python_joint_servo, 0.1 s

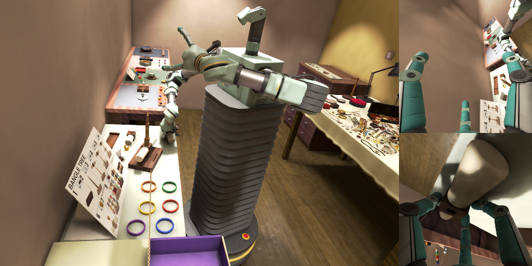R joints 38 50 -88 112 82 -127 124, 290 -371 36, -7 -54 -84, 99 -14 0, 47, tips 0 -56 147, 19 10 147, -15 9 147. L joints 120 61 -106 106 -9 55 154, 445 120 668, 1 -100 -7, -92 2 -40, 142, tips 0 82 147, 71 -41 147, -71 -41 147. Torso joints 480. Base. Camera 852 984 890, -45 -74 -49, -88 46 11
right.servo_j([0.666, 0.871, -1.535, 1.956, 1.426, -2.223, 2.172])
right.gripper.move(0.047)
right.move_thumb(0.000, -0.056, 0.147)
right.move_index(0.019, 0.010, 0.147)
right.move_middle(-0.015, 0.009, 0.147)
left.servo_j([2.098, 1.071, -1.857, 1.849, -0.163, 0.955, 2.688])
left.gripper.move(0.142)
left.move_thumb(0.000, 0.082, 0.147)
left.move_index(0.071, -0.041, 0.147)
left.move_middle(-0.071, -0.041, 0.147)
torso.move(0.480)
base.move(0.000, 0.000, 0.000)

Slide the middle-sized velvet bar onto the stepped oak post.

right.gripper.move(0.041)
right.move_index(0.014, 0.008, 0.147)
right.move_middle(-0.010, 0.006, 0.147)
